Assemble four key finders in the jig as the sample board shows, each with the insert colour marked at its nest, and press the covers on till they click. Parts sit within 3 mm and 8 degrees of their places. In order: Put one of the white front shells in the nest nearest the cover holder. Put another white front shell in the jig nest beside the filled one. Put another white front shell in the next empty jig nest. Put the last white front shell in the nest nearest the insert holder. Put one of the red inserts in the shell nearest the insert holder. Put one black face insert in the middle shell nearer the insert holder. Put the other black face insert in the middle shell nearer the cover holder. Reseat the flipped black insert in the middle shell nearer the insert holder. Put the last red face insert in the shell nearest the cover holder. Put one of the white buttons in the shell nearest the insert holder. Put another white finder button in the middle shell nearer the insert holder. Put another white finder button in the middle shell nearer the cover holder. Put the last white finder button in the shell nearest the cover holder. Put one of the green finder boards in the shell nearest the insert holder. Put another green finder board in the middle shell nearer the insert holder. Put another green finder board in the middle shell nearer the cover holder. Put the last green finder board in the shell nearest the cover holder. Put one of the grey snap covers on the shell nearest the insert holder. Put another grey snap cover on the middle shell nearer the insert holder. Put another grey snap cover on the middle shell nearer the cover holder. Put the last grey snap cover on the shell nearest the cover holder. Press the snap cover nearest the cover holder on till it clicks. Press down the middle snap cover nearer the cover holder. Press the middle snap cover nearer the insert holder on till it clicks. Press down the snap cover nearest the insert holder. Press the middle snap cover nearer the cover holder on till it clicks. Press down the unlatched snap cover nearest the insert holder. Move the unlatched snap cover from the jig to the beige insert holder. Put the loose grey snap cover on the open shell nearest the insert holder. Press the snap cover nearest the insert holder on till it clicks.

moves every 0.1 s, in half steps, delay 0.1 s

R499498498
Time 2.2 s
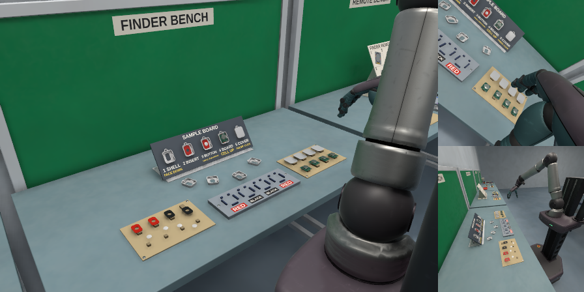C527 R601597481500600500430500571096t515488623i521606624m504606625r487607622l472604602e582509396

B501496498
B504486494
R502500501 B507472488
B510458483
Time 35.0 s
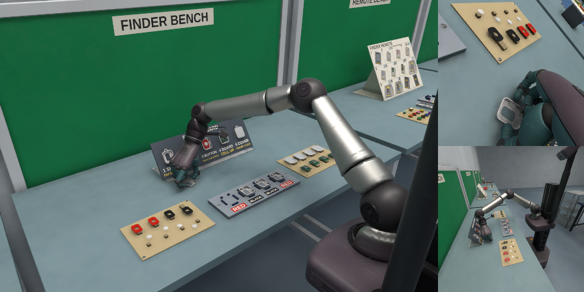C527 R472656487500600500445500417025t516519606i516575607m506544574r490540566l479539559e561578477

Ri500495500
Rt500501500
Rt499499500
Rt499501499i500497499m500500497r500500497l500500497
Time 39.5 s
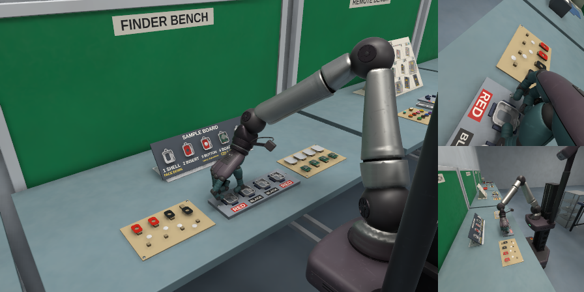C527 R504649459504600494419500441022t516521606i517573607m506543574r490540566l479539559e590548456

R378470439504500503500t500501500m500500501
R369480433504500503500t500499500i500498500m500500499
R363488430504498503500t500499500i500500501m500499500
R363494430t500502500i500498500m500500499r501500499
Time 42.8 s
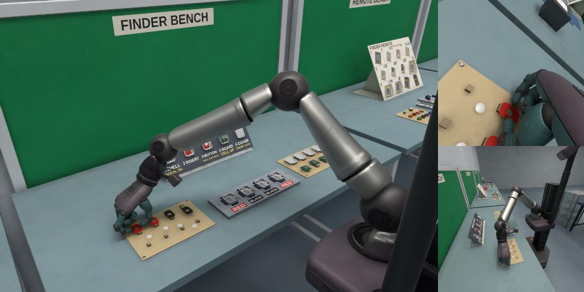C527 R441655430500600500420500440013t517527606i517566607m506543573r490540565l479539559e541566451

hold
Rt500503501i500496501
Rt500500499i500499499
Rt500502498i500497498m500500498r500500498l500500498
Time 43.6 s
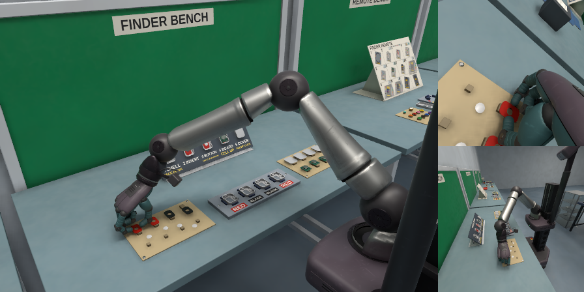C527 R441655430500600500420500440009t518529606i518563608m506543571r490540563l479539557e541566451

R523460508m500500497l500500498
R551446522m500500497r500500497l500500498
R583446539
R611452554m500500497r500501497l500501498
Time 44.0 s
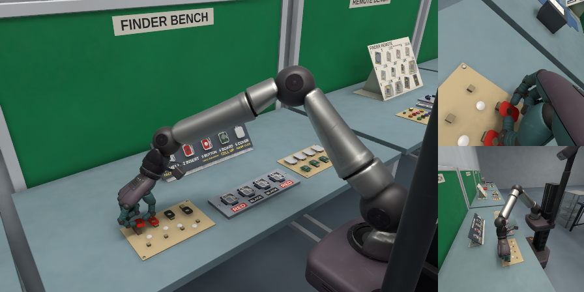C527 R445649432500600500420500440009t518530607i518563608m506543567r491540560l479539554e545563451

R628464560
R638474564
R642482564m500501498r499501499l500501498
R641490566
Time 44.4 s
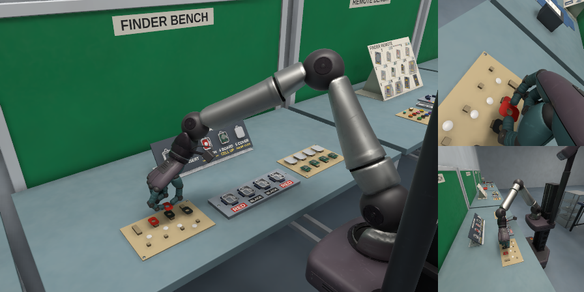C527 R464643441499600500420500440009t518530607i518563608m506543565r491541558l479540553e561554454

R643496567e608466495
R641502566t499504498m500501499r500501499l500501499
R638508564
R630514561
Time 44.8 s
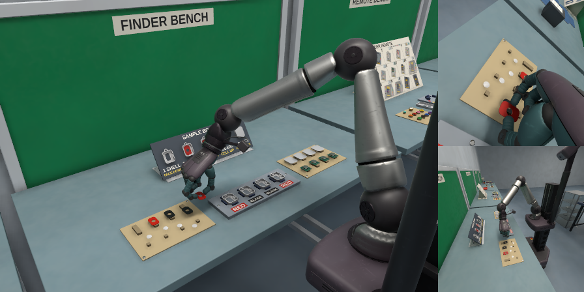C527 R486643451499600500420500440009t518530607i518563608m506545563r490542556l478542551e579548454

R612520550
R583526537
R551522522
R527516510
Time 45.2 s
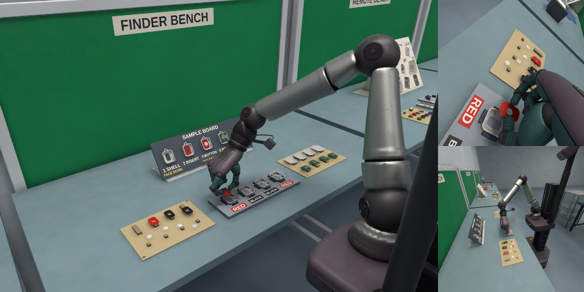C527 R503646459499600500420499440010t517530607i518563608m506545563r490542556l478542551e591546453

hold
hold
hold
hold
R502510502495502495500
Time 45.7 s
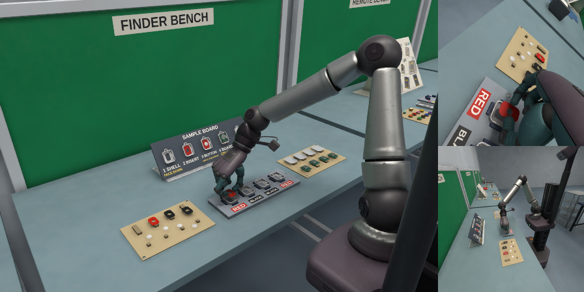C527 R505647460500600500420500440010t517530607i518563608m506545563r490542556l478542551e593546453

R499520504489502492500
R499524504489502492500
R500520502493502495500t500503498i500496498r500501500
R502512500t500501499i500498499
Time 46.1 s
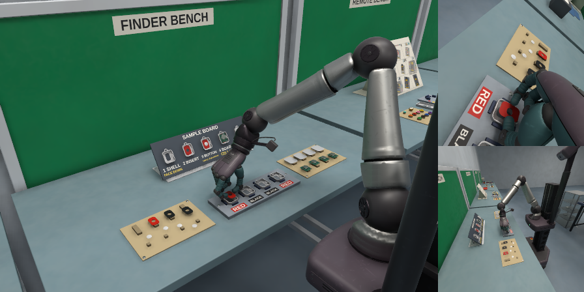C527 R505650460503600496420500441010t517530607i518563608m506545563r490542556l478542551e591548457

Rt500499500i500501500r500499500
Rt500496501i500503500r500499500
Ri500504500
Rt500498500m500499504r500499502l500499501
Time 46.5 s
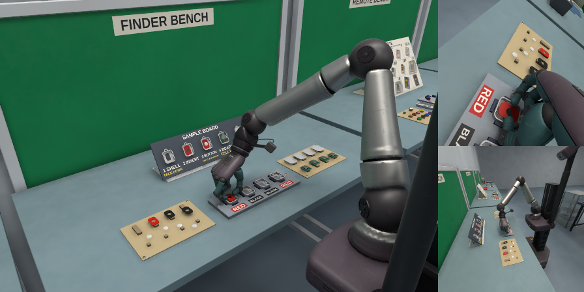C527 R505652461504600495419500441011t517528607i518564608m506545563r490542556l478542551e590549458

Rm500499506r500499506l501498505
Rm500500506r500499505l500498504
Rm500500506l501499506
Rm500500505r500500502l500499504
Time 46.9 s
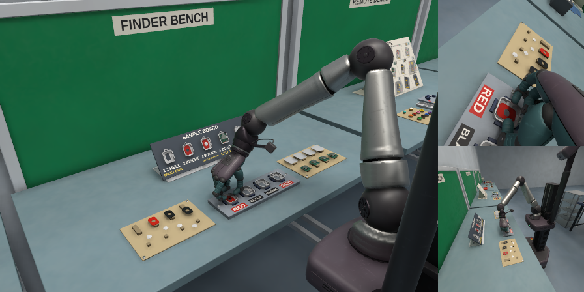C527 R505652460504600495419500441014t517526607i518567608m506544568r490541561l478540554e590549458

Rm500499504r500500502l501499504
Rm500499503r500500502l500500502
Rr500500502
Rm500500501r500500502l500500501
Rr500500502
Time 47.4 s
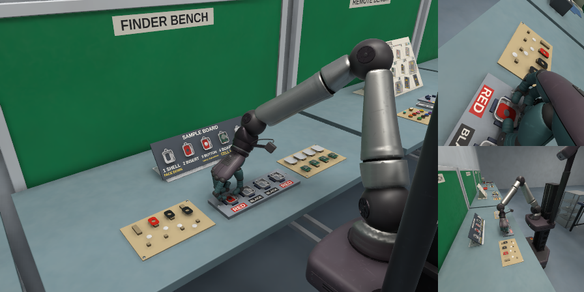C527 R505652460504600495419500441014t517526607i518567608m506543574r490540565l478539559e590549458

R500496500
R498486500
R490472496t499496500i499504500
R462462484502500502500
R428462471
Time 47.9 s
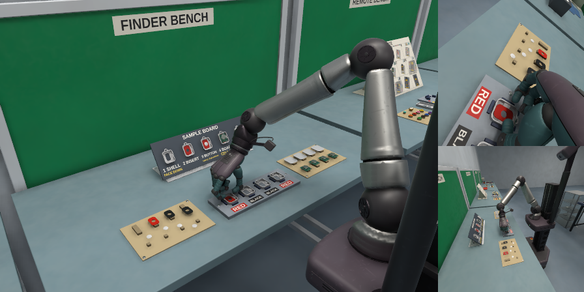C527 R504649460504600495419500441017t517525607i517569608m506543574r490540566l479539560e590549457

R393470457504500503500
R374480452504500503500
R365492447504498503500
R361500446505500505500
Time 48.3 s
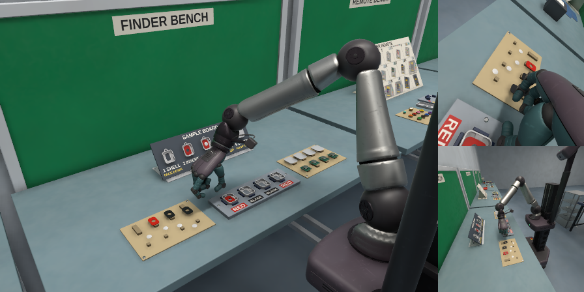C527 R488645455503600496419500441020t517523607i517571608m506543574r490540566l479539560e582549457

R367512447
R380522451505500505500
R409528464
R441530475503500505500
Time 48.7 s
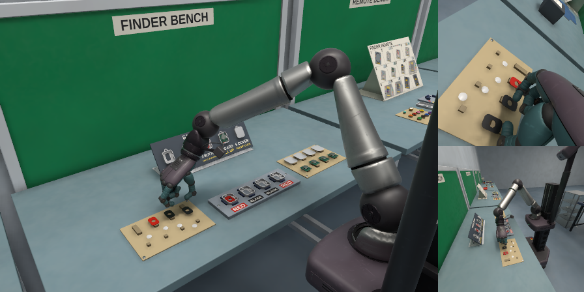C527 R467647447502600498419500441020t517523607i517571608m506543574r490540566l479539560e566554458

R470522487
R489512494
R496504497502500502500
hold
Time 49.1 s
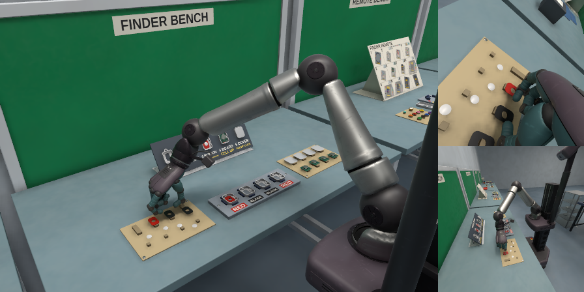C527 R461651445500600500419500441020t517523607i517571608m506543574r490540566l479539560e559558458

hold
hold
R504508501500498500500t500503500i500498500
R504518501t500503499i500497499m500500499r500500499l500500499
R504522501t501503500i501496500m500501500r500500501l501500500
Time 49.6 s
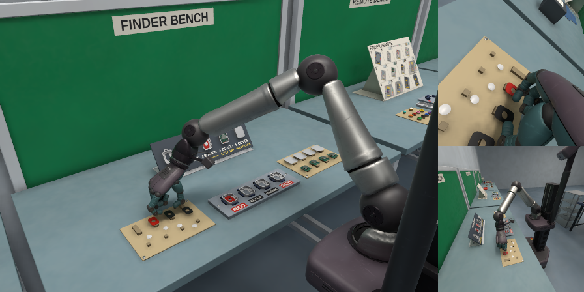C527 R461651445500600500420500440018t517524607i517570608m506543574r490540566l479539560e559558458

R504520501500498500500t500501499i500498499m500500499r499500500l500500499
R502512498t500501500i500499500m500500501r500500501l500500501
Ri500498499m500500499r500500499l500500499
Rt500499500i500500501m500500501r500500501l501500500
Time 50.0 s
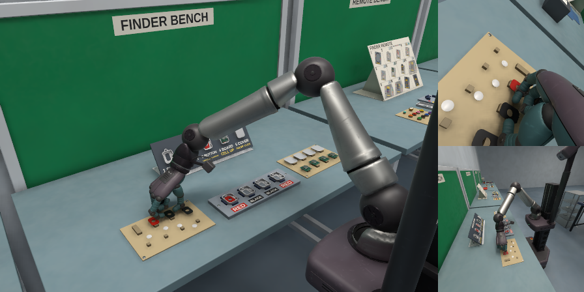C527 R461655445500600500420500440015t517526606i517568607m506544574r490540566l479539560e558560459

Rt500501500i500498500m500500499r500500499l500500499
Rt501504500i501496500m500500501r500500501l500500501
Ri501495500
Rt501504500i501495500
Rt500503500i500495500
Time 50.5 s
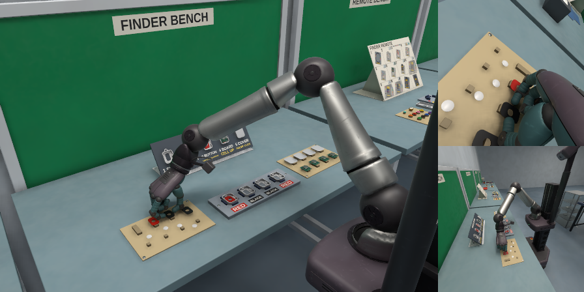C527 R461655445500600500420500440010t517529606i518564608m506544574r490540566l479539560e558560459

Rt500499499i500499499r500500499l500500499
Rt500502498i500497498m500500497r500500497l500500498
R504500501t501503498i501496498l501500497
R504496501t501505498i501495498m500500497r500500497
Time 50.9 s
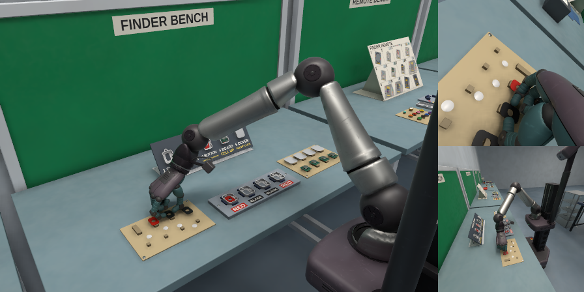C527 R461655445500600500420500440010t517528606i518563608m506544574r490540565l478539559e558560459

R504486501t500504498m500500497r500500497l501501497
R508472503m500500497r500500497
R527456510m500500497r500500497l501500498
R553446522m500500497r500500497l500500498
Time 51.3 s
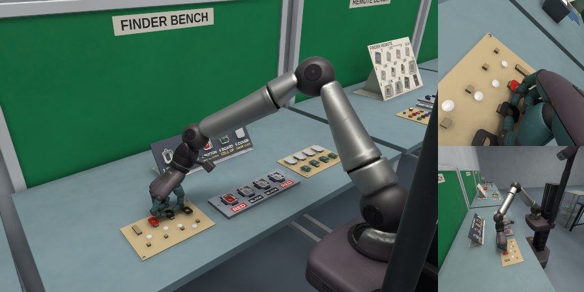C527 R461653445500600500420500440009t518529607i518563608m506544570r490540562l479540556e559559459

R586448536
R608456547500502500500m500500497r500501497l500500498
R621468553
R629478556m500500497l500501498
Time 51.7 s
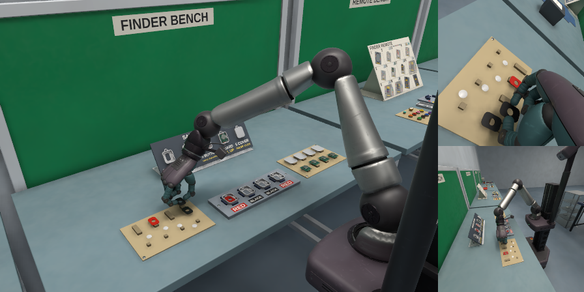C527 R472646449500600500420500440009t518530607i518563608m506544566r490540559l479540553e569553458

R631486557
R633492557m500501498r499501499e591472478
R631498557
R631504555r499501499l500501499
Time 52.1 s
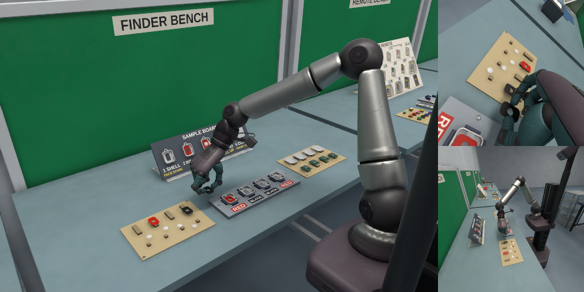C527 R491643458500600500420500440009t518530607i518563608m506544563r490541557l479541552e585548455

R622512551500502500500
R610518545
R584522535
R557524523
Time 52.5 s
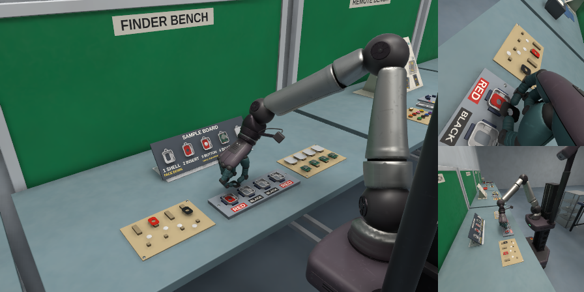C527 R511644467499600500419500441009t518530607i518563608m506545563r490542556l478542551e597545452

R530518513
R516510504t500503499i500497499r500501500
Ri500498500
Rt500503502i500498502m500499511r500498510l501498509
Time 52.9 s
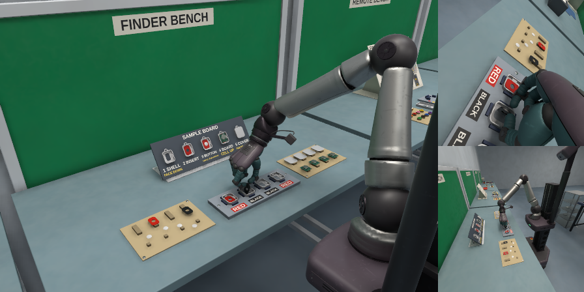C527 R518647470499600500419500441003t518533604i519557606m506545563r490542556l478542551e601546452

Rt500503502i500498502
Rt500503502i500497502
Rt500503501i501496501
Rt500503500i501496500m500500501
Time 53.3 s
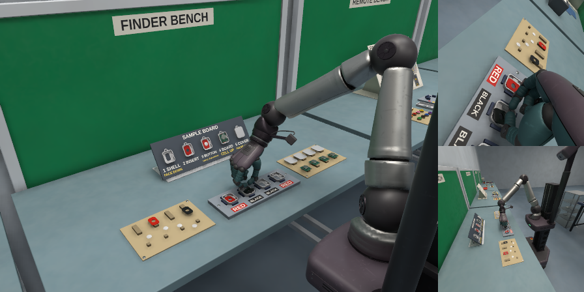C527 R518648470500600500419500441000t518537606i519555608m506543573r490540565l479539559e601546452

R502496498t500492500i499511500
R502488498t499484501i498519499
R502482498i497517499
hold
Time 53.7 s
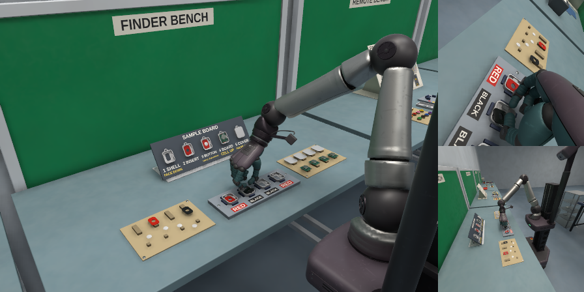C527 R518647470500600500419500441007t518531607i519562608m506543574r490540566l479539560e601546452

R500490498t500497499
hold
Rt500500499
hold
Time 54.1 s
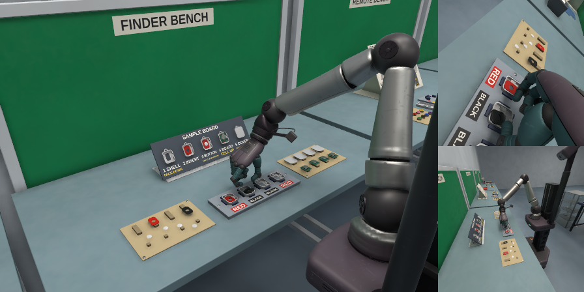C527 R518645470500600500419500441020t517523607i517571607m506543574r490540566l479539560e601545450

R502498500
R502494500
R502480500
R502458498
R502428498
R502410498
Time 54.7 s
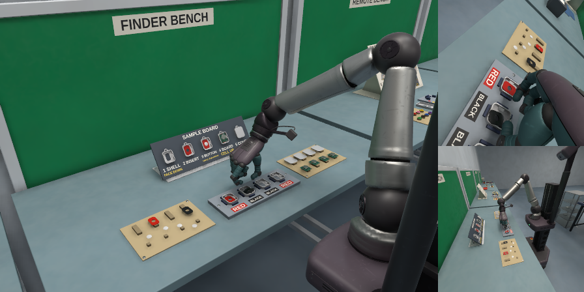C527 R518643470500600500419500441020t517523607i517571607m506543574r490540566l479539560e601544449

R502414498
R500432498
R500458498
hold
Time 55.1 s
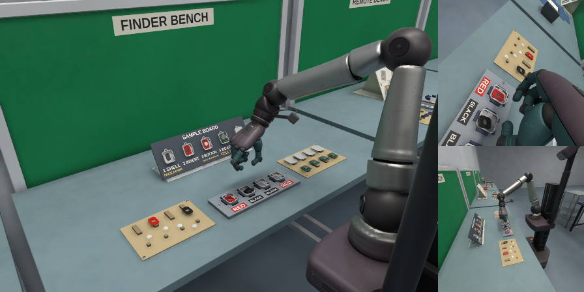C527 R518630470500600501419500441020t517523607i517571607m506543574r490540566l479539560e601540441

hold
hold
hold
R515498508
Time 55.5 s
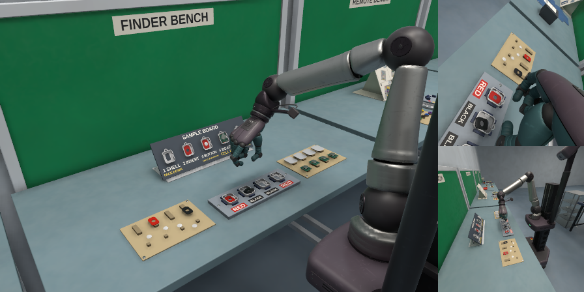C527 R518628470500600500419500441020t517523607i517571607m506543574r490540566l479539560e601540439

R529496519
R557492539
R581488555
R602484571
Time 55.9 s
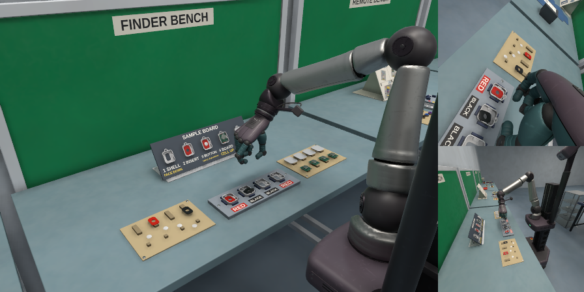C527 R523627473500600500419500441020t517523607i517571607m506543574r490540566l479539560e602540439

R617482579
R625480584
R627476584
R619474581
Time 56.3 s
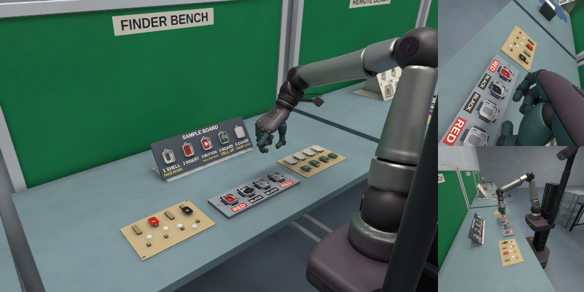C527 R540624485499600500419500441020t517523607i517571607m506543574r490540566l479539560e608540438

R610472574500498498500
R586472558
R563472540
R535480522
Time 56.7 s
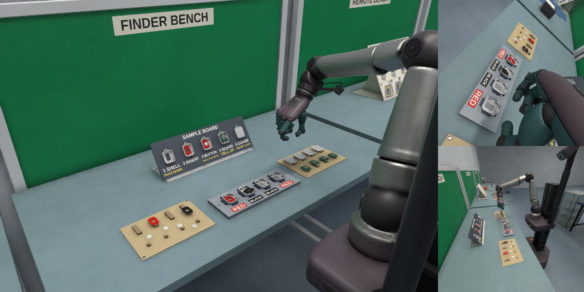C527 R557620497499600500420500441020t517523607i517571607m506543574r490540566l479539560e613542440

R517488509
hold
hold
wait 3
R498500498
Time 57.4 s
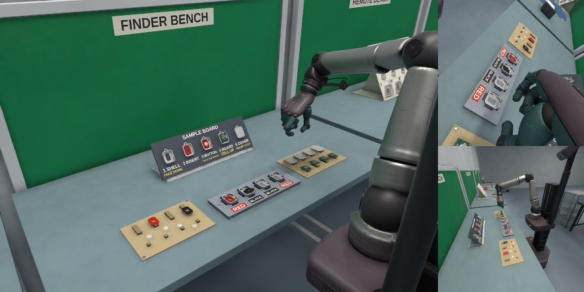C527 R560618499500600500420500440020t517523607i517571607m506543574r490540566l479539560e614543441

hold
hold
R487502490
R474506482
R449512466
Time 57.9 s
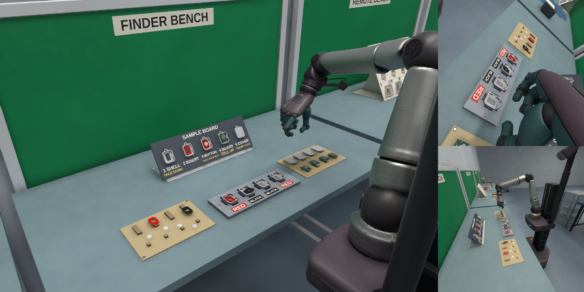C527 R559619498500600500420500440020t517523607i517571607m506543574r490540566l479539560e614543441

R426520454500498500500
R404526441
R389530432
R382532427
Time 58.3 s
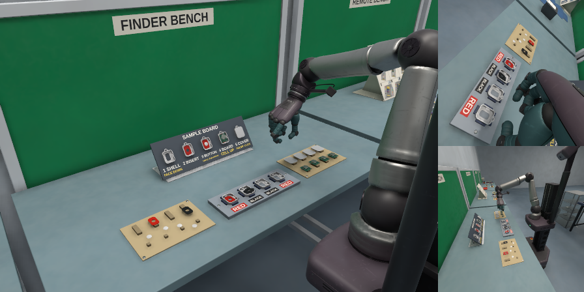C527 R547622492500600500420500440020t517523607i517571607m506543574r490540566l479539560e611542440

R380534427500498500500
R378534426
R380536427500498502500
R380536425
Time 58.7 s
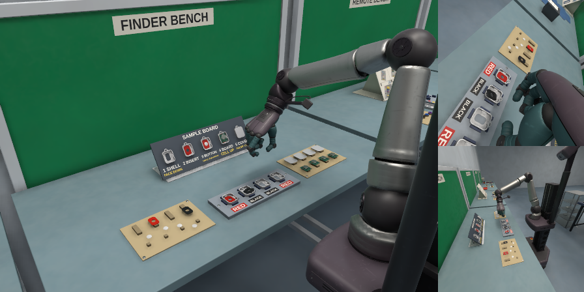C527 R528627481501600500421501439020t517523607i517571607m506543574r490540566l479539560e605541442

R380536427
R380538427500498502500
R380540427
R382542427
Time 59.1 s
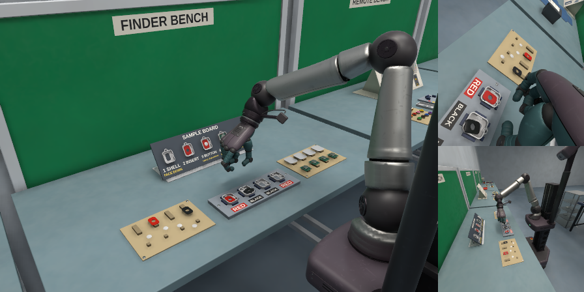C527 R509633469501600500421500438020t517523607i517571607m506543574r490540566l479539560e598543448

R382542425
R382544427
R383546429502498502500
R391550433
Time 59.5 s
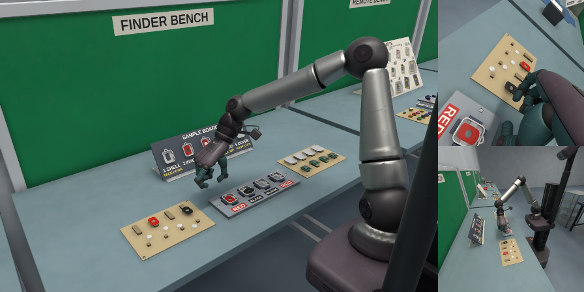C527 R490640458501600499421500438020t517523607i517571607m506543574r490540566l479539560e586547455

R404552441
R428548454500498500500
R454540471
R476526484
